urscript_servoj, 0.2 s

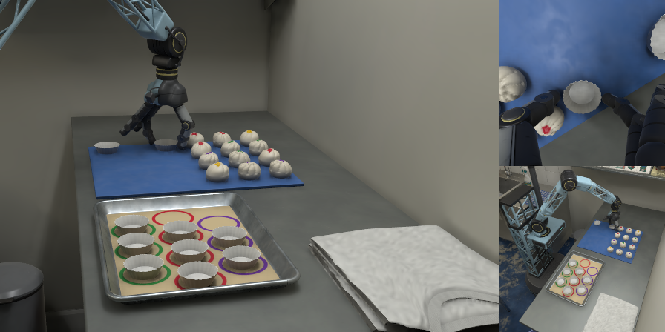R joints -18 33 19 98 -12 51 -97, 631 372 37, -2 2 -100, -76 65 2, 74, tips 0 -51 176, 30 122 159, 0 47 178, -30 121 160. Torso joints 383. Base. Camera 367 -1397 523, 26 92 -30, 96 -27 3
servoj([-0.3225, 0.5767, 0.3347, 1.7080, -0.2019, 0.8959, -1.7016])
rq_move(130)
set_thumb([0.000, -0.051, 0.176])
set_index([0.030, 0.122, 0.159])
set_middle([0.000, 0.047, 0.178])
set_ring([-0.030, 0.121, 0.160])
set_torso([0.383])
set_base([0.000, 0.000, 0.0000])

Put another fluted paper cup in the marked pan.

servoj([-0.3228, 0.5776, 0.3347, 1.7076, -0.2023, 0.8949, -1.7012])
rq_move(138)
set_thumb([0.000, -0.048, 0.176])
set_index([0.030, 0.124, 0.157])
set_middle([0.000, 0.044, 0.178])
set_ring([-0.030, 0.125, 0.156])
set_base([0.000, 0.000, -0.0002])
